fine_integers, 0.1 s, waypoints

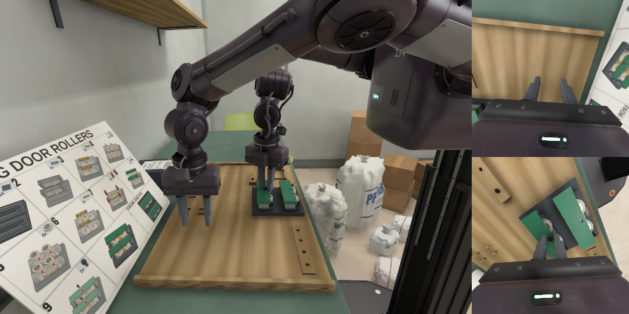R 424 0 887, 0 0 -100, -89 46 0, 14. L 585 185 903, 0 0 -100, 100 1 0, 40. Base. Camera 459 624 1221, 7 -93 -36, -100 -7 -4
42430,-7,88694,16321,-26819,43,1413,58529,18546,90343,-22125,-22238,-34,3953,0,0,0

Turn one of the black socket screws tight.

42452,-44,88728,22418,-21972,46,1413,58534,18596,90358,-22199,-22164,-35,3953,-37,3,1
